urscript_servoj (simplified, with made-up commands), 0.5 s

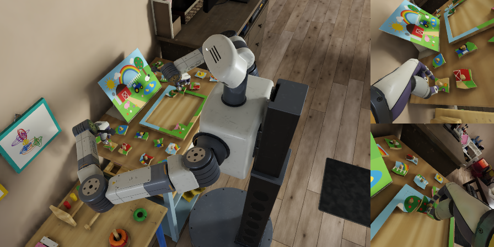R joints 70 62 -86 117 53 -115 144, 446 -375 66, 0 -4 -100, -2 -100 4, 1, tips 15 36 124, 16 58 125, 7 45 63, -10 43 56, -22 42 51. L joints 72 33 -82 80 95 -51 -32, 611 68 57, 1 -4 -100, -34 94 -4, 9, tips 15 -30 124, 15 -63 125, 7 -44 74, -10 -40 66, -21 -39 60. Torso joints 583. Base. Camera -130 685 1108, 31 -59 -74, -91 -42 -5
right: servoj([1.2302, 1.0764, -1.5055, 2.0447, 0.9254, -2.0066, 2.5078])
right: rq_move(253)
right: set_thumb([0.015, 0.036, 0.124])
right: set_index([0.016, 0.058, 0.125])
right: set_middle([0.007, 0.045, 0.063])
right: set_ring([-0.010, 0.043, 0.056])
right: set_little([-0.022, 0.042, 0.051])
left: servoj([1.2636, 0.5791, -1.4312, 1.3943, 1.6626, -0.8833, -0.5516])
left: rq_move(232)
left: set_thumb([0.015, -0.030, 0.124])
left: set_index([0.015, -0.063, 0.125])
left: set_middle([0.007, -0.044, 0.074])
left: set_ring([-0.010, -0.040, 0.066])
left: set_little([-0.021, -0.039, 0.060])
set_torso([0.583])
set_base([0.000, 0.000, 0.0000])

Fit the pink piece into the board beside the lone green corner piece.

right: servoj([1.2373, 1.0376, -1.5617, 1.9995, 0.9598, -1.9993, 2.6048])
right: rq_move(255)
right: set_thumb([0.017, 0.047, 0.121])
right: set_index([0.018, 0.047, 0.121])
right: set_little([-0.021, 0.041, 0.051])
left: servoj([1.2636, 0.5797, -1.4317, 1.3978, 1.6604, -0.8814, -0.5497])
left: rq_move(233)
left: set_little([-0.021, -0.039, 0.059])
set_base([0.000, 0.000, -0.0003])
